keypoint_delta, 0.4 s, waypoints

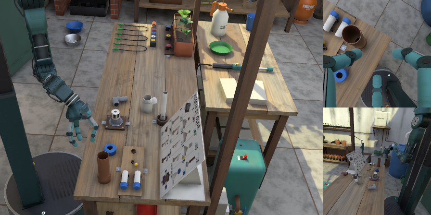R -249 1045 995, 16 89 -43, -99 16 -3, 62, tips 0 -40 153, 34 20 153, -34 20 153. Base. Camera 1253, 5 65 76, 100 -7 0

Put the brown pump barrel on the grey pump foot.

R498500500506498501498500500t500500500i501500500m500500500 B512500533
